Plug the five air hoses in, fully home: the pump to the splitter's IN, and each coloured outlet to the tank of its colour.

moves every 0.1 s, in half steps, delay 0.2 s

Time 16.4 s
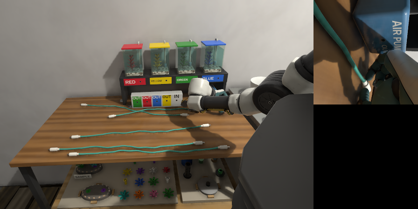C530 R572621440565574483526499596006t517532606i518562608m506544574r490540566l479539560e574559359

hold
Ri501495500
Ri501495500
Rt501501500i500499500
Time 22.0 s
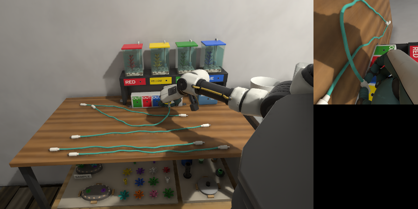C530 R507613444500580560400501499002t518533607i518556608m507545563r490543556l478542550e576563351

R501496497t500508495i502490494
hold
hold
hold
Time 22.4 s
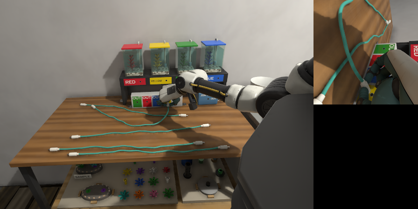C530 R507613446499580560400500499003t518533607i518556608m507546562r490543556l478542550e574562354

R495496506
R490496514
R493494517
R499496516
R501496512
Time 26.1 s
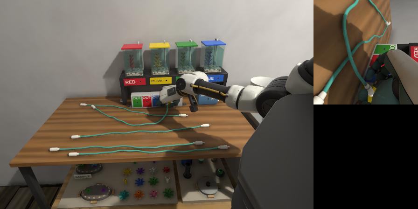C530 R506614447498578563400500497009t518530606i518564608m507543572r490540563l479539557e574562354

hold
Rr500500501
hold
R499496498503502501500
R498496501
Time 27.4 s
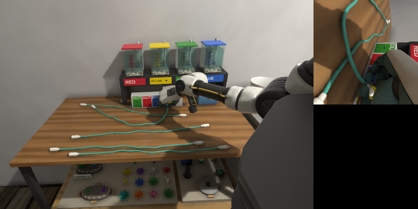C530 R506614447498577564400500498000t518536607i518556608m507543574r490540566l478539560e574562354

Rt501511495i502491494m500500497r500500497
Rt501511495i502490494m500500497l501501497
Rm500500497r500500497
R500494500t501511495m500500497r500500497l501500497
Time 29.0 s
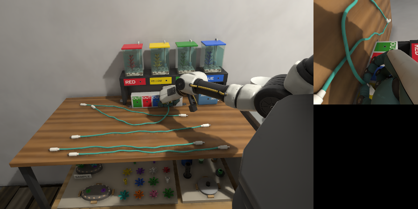C530 R507615448498578563400500497000t519537605i521554607m507545563r490541557l478542551e573561356

R501480526
hold
hold
R499480523
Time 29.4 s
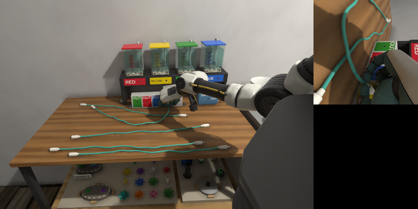C530 R507614449498578563400500497000t519537605i521554607m507545563r490542556l478542551e574561356

R498480518
R496480519
R496482522
R497482524
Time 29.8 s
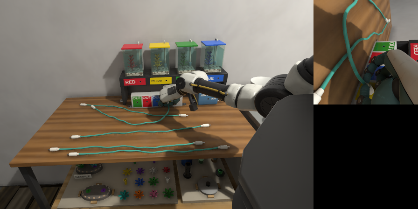C530 R507614448498578563400500497000t519537605i521554607m507545563r490542556l478542551e574561356

R497482527
hold
hold
hold
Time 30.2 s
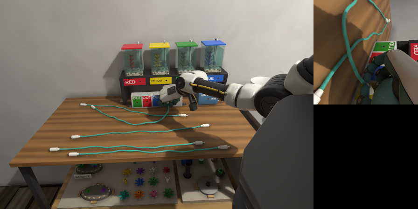C530 R507613449498578563400500497000t519537605i521554607m507545563r490542556l478542551e573561356

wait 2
R500486517504500499500
R498486518
R498486521
R499486523
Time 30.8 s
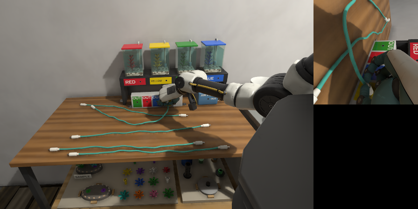C530 R506614449499578563400500498000t519537605i521554607m507545563r490542556l478542551e573560356

R498484526
hold
hold
hold
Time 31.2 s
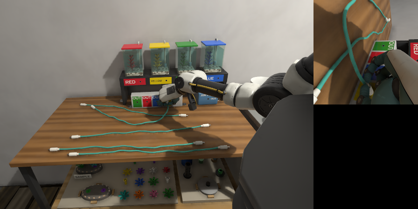C530 R506614449499578563400500498000t519537605i521554607m507545563r490542556l478542551e572560357

R500490507t499508497i500491495r500501500
R501490487t499501500i499498498m500499505r500498502l500500502
R505480475t498493501i498508500m499501507r500499505l501497505
R509466464500502500500t498490502i496512500m499499510r500498509l500498505
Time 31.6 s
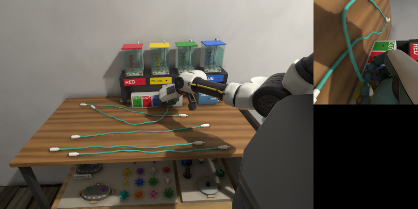C530 R506613449499577564400500498000t520537605i521554607m507545563r490542556l478542551e573560356

R519448458498512497500t499490503i498513500l500499503
R529442454495524496500t499495500i497507500l500500502
R538444457494534495500r500500502l501500502
R543452460494538495500t500500499i499500500
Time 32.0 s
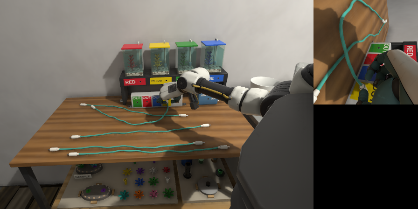C530 R509607443503577563400501503013t518527608i519567608m506543573r490540565l478540556e578565348

R548460467493538493500l500500502
R549468469493538493500
R550476473493538493500l500500501
R548482471494538492500
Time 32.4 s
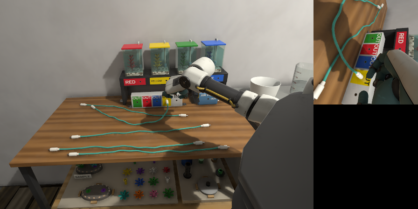C530 R517599436518579558403505524014t517527606i517568608m506543574r490540566l479539558e579567342

R548488474494536492500
R548496474493536493500
R550502478493538493500
R548508479493538493500
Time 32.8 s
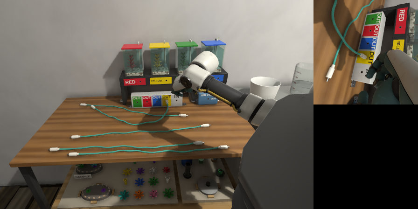C530 R529595430538581546414511550014t517527607i517568608m506543574r490540566l478539559e580569337

R548514479493538493500
R548520479493536493500
R550524480494538492500
R548528481494538492500
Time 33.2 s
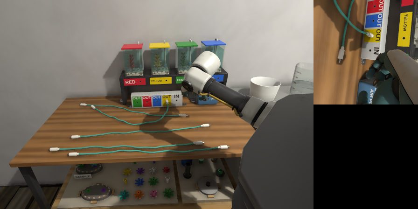C530 R539597426549581532428517568014t517527607i517568608m506543574r490540566l478539559e581569336

R546532483493538493500
R546536483494536495500
R543536485494532495500
R537530487497526495500
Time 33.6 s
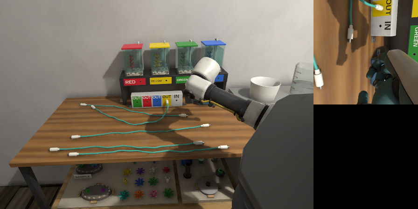C530 R550604421560579511452525584014t517527607i517568608m506543574r490540566l478539559e583570336

R522518492498516497500
hold
hold
hold
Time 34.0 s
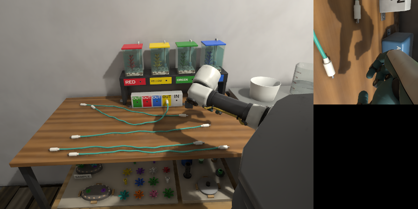C530 R557610419563578500466528590014t517527607i517568608m506543574r490540566l478539559e584570336

hold
B500500501
B500500511
B500501529
B500501546
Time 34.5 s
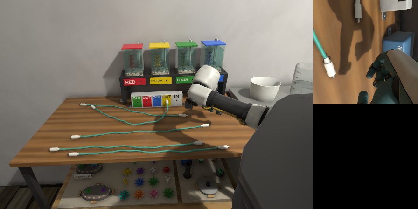C530 R556610419563578500466528590014t517527607i517568608m506543574r490540566l478539559e584570337

B499501555
B499501553
B500501542
B500501524
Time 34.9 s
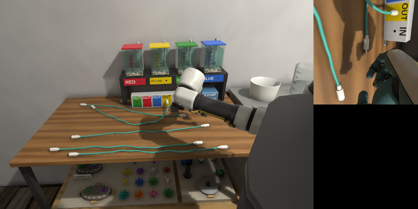C530 R535610416562578509453528584014t517527607i517568608m506543574r490540566l478539559e575570339

hold
hold
hold
hold
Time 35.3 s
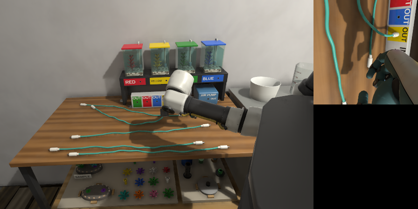C530 R529610414562578512449528582014t517527607i517568608m506543574r490540566l478539559e573570339

hold
R501496497502502499500
R514494495507512500500
R526490492514522500500
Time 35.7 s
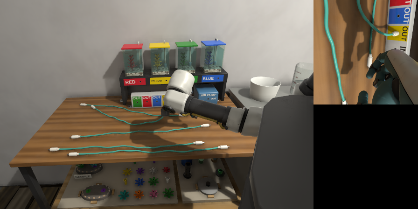C530 R530610414562578512450528582014t517527607i517568608m506543574r490540566l478539559e573570339

R536490489519528499500
R538492488522530500500
R539494490522530500500
R541500489522532500500
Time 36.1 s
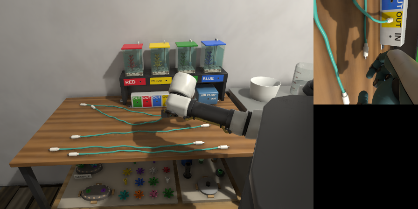C530 R536609413564576510465518592014t517527607i517568608m506543574r490540566l478539559e575570336

R539506490520532498500
R536516489520530498500
R526524492513522498500
R515528494509514499500
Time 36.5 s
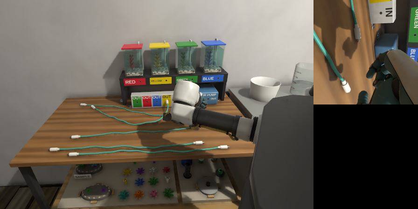C530 R544610411566575507486504599014t517527607i517568608m506543574r490540566l478539559e578571334

R506518498
hold
hold
R499498498
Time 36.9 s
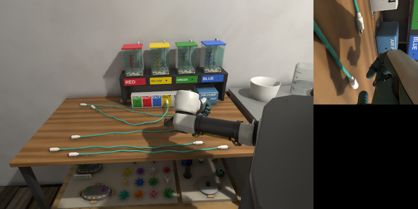C530 R546615411567574505492500600014t517527607i517568608m506543574r490540566l478539559e578571334

hold
R496506498
R492518496500498500500
R491526494
R495526496
R496518498
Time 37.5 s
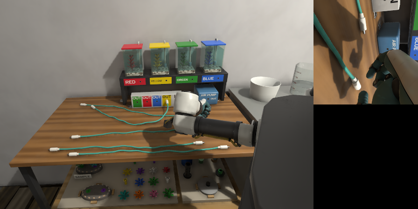C530 R546616410567574506491500600014t517527607i517568608m506543574r490540566l478539559e577571334

R499512498
R501506497
R501504497i500499500
hold
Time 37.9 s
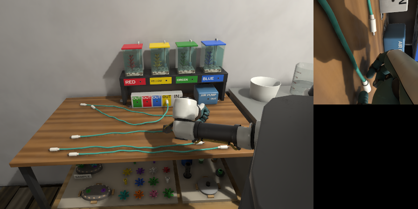C530 R545621410567574506491500600014t517527606i517568608m506543574r490540566l478539559e576571333

Rt501505500i501495500
hold
hold
Ri501495500
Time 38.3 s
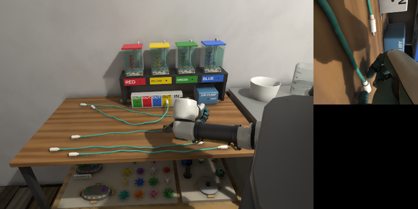C530 R545621410567574507491499600010t517530606i517566608m506543574r490540566l478539559e576571334

hold
Rt500501500i500495500
Rt500502500i500495500
hold
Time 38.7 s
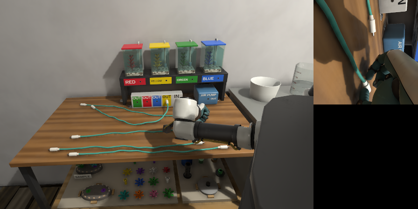C530 R545621411567574507491499600006t517532606i518563608m506543574r490540566l478539559e576571334

Rt501503500i501495500
Ri501495500
Rt501503500
Rt500498500i500497500
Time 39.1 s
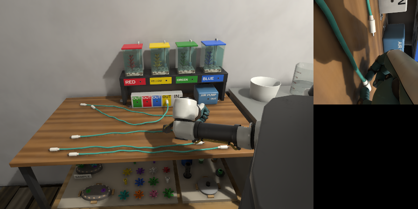C530 R545620411567574507491499600002t517535606i518560608m506543574r490540566l478539559e576571334

Rt500500499i500498499r500500499
Rt501502498i501496498m500500498r500500497l501500498
Rt501505498i501494497m501500497
R501496494r500500497l501500497
R501488494m500500497r500500497
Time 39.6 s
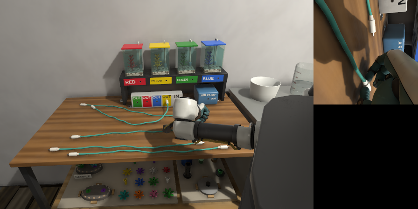C530 R545621411567574507491499600002t517534605i518560607m506543573r490540565l479539559e576571334

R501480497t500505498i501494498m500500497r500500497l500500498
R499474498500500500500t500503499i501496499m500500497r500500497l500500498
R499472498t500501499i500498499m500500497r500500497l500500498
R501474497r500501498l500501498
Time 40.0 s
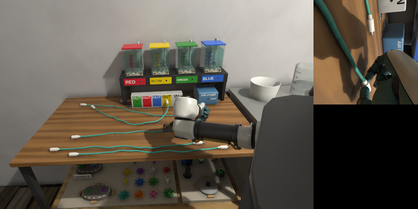C530 R545619410567574506491500600001t518535606i518559608m506543569r490540561l479539555e577571333

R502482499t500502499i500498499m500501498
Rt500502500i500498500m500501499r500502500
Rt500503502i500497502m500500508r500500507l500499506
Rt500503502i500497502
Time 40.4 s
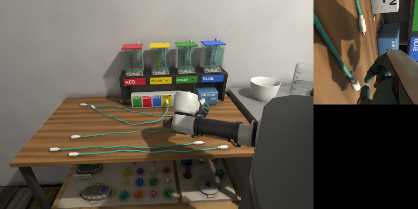C530 R545615410566574506491500600000t518536605i519557606m506543566r490540559l479540553e577571333

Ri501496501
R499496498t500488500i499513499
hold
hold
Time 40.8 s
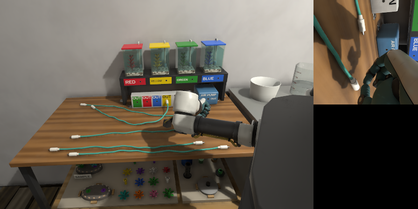C530 R545615410567574506491500600000t518539607i519553609m507543574r490540565l478539559e577571333

Ri499504500
hold
hold
hold
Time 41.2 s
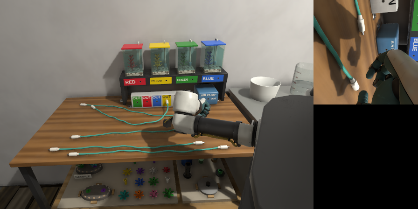C530 R545615410567574506491500600014t518527606i517567608m507543574r490540566l478539559e577571333

hold
R498512497
R499526496500502500500
R499528496
R499522498
R499512498
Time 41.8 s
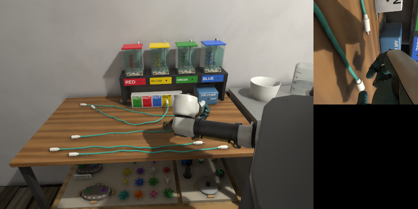C530 R545618410567574505492500600014t518527606i517567608m507543574r490540566l478539559e577571333

R499506498
hold
hold
Rt500505500i500495500
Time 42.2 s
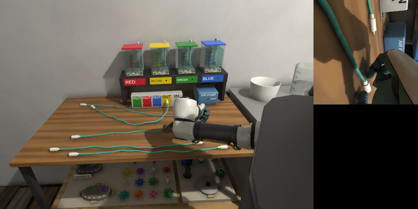C530 R545621410567574505492500600014t517527606i517567608m507543574r490540566l478539559e576571333

hold
hold
Ri501495500
hold
Rt500501500i500495500
